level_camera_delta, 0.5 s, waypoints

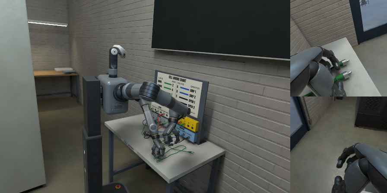R 211 579 982, 38 86 -35, -86 19 -47, 8, tips 17 29 107, 25 64 109, 6 44 75, -13 40 67. L 131 799 1164, -15 95 -29, -68 11 72, 13, tips 17 -26 108, 26 -67 109, 6 -44 75, -13 -41 66. Base. Camera 807, 2 27 96, 100 -6 0

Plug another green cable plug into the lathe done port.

R500500500500500500499t500500500i500501500m500500499r500500499 L499506502502500501496t500496500i500504500m500500500r500500500 B500500500
